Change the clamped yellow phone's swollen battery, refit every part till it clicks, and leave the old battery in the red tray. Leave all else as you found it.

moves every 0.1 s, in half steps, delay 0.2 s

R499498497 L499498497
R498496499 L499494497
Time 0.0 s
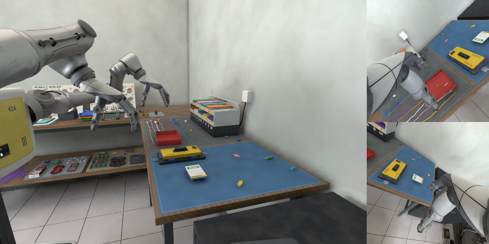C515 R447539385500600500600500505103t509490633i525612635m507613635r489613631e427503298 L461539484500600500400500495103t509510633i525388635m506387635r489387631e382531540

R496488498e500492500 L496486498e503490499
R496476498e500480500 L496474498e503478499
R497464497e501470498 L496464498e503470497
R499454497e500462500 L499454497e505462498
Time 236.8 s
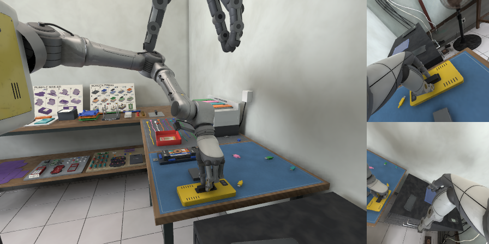C515 R503490327500600500600500505103t509490633i525612635m507613635r489613631e483453240 L515584377495600494469504595009t516467634i517431635m507453580r489456571e463491462

Lt501495500
Lt501495500i499499500
Lt501495500
Lt501494499
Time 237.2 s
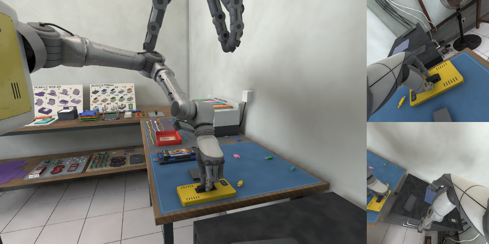C515 R503490327500600500600500505103t509490633i525612635m507613635r489613631e483453240 L515584377494600494469504595005t516463635i517430635m507453580r489456571e463491462

Lt500498499
Lt501485495i502515496m500500498r500500499
Lt503472487i505529489m500500496r500500497
Lt504463480i507537482
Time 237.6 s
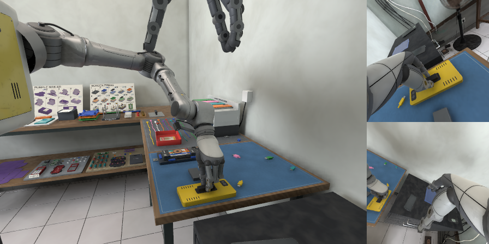C515 R503490327500600500600500505103t509490633i525612635m507613635r489613631e483453240 L515584377494600494469504595002t517459634i516429635m507453580r489456571e463491462

Lt504464481m500500497r500500497
Lt504465481m500500497r500500497
Lt504465481m500500497r500500497
L498496499t504465481m500500497r500500497
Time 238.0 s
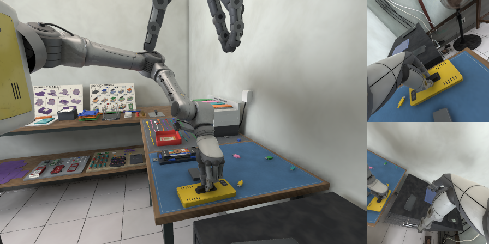C515 R503490327500600500600500505103t509490633i525612635m507613635r489613631e483453240 L515584377495600494469504595000t517457634i517431635m507453576r489456568e463491462

L498492499t504465481m500500497r500499497
L498488499t504465481m500500497r500499497
L496484498t504466482m500500497r500499497
L496482498t504466482m500500497
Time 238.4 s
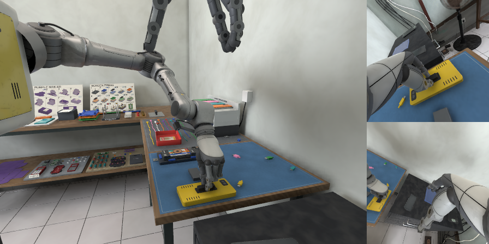C515 R503490327500600500600500505103t509490633i525612635m507613635r489613631e483453240 L515583377494600494469504595000t517456634i517431635m507453572r489456564e463491462

L499480497t504465482m500499497r500499498
L499482497t504465482
L499488497t504466482r500499499
L496494498t504466482
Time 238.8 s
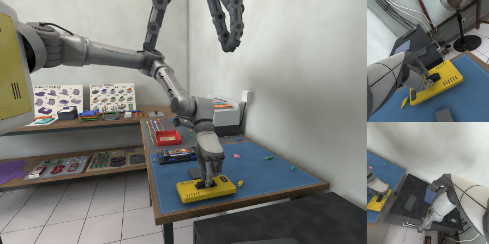C515 R503490327500600500600500505103t509490633i525612635m507613635r489613631e483453240 L515580377495600494469504595000t517456634i517431635m507452568r489454561e463489463

Lt504466482
Lt504466482
L498494499t504466482
L497476501t504466482e503484499
L495458507t504466482e498470506
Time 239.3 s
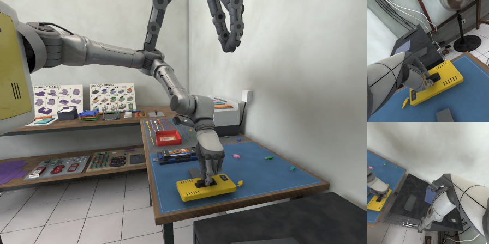C515 R503490327500600500600500505103t509490633i525612635m507613635r489613631e483453240 L515579377495600494469504595000t517456634i517431635m507452568r489454560e462488463

L487448531t504466482
L478450558t504466482
L472466584t504466482i506536482
L466488596t504466482
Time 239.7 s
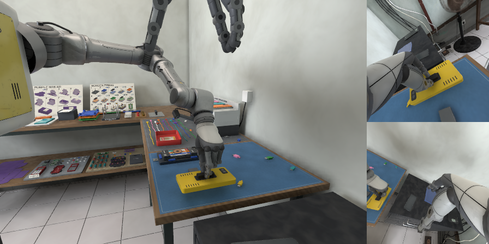C515 R503490327500600500600500505103t509490633i525612635m507613635r489613631e483453240 L514573379495600494469504595000t517456634i517431635m507452568r489454560e460483466

L465498600499502502500t504466482e440490544
L465500598t504466482
L468498597t504466482
L465500598502502501500t504466482
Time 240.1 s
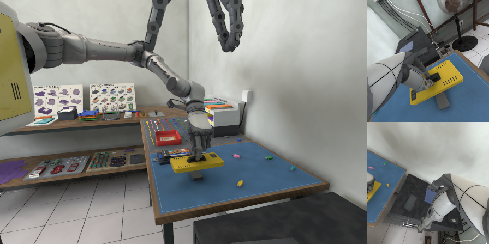C515 R503490327500600500600500505103t509490633i525612635m507613635r489613631e482453240 L508569398495600494469504595000t517457634i517431635m507452568r489454560e447478477

L465498598t504466482
L465498598500502500500t504466482e449490524
L467498599t504466482e450488520
L469502595t504466482e456490516
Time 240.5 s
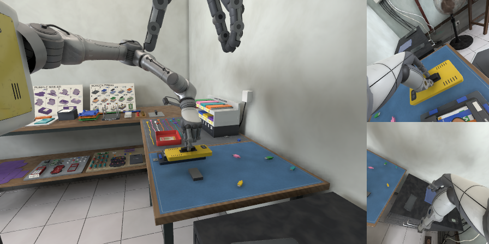C515 R503490327500600500600500505103t509490633i525612635m507613635r489613631e483453240 L502569419495600494471504595000t517457634i517431635m507452568r489454560e433477485

L473518580501502503500t504466482
L479532561t504466482
L487540531t504466482i506537482
L496536509t504466482
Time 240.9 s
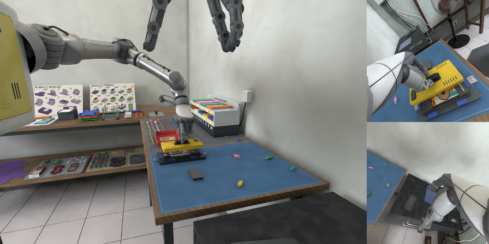C515 R503489327500600500600500505103t509490633i525612635m507613635r489613631e483453240 L496570438495600494471505596000t517457634i517431635m507452568r489454560e423475488

L499528497t504466482
L497522497t504466482
Lt504466482
L498502499t504466482
